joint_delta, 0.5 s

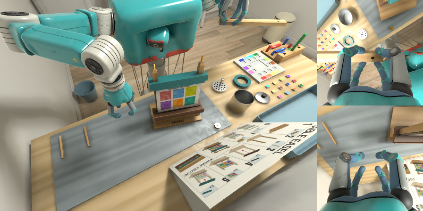R joints 105 71 -85 97 111 -91 12, 476 -291 225, 0 -1 -100, 82 57 -1, 38, tips 0 -26 123, 26 0 123, 0 26 123, -26 0 123. L joints 124 64 -72 109 -53 100 1, 349 160 367, 9 -2 -100, 25 -97 4, 33, tips 0 24 122, 24 0 122, 0 -23 122, -22 0 123. Torso joints 372. Base. Camera 772 -273 646, -52 19 -83, 37 93 -2

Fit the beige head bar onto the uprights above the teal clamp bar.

R500500500500500499500501t500500500i500500500m500500500r500500500 L508464557453507556199485t500476486i465500478m501533478r535500476 B500500500
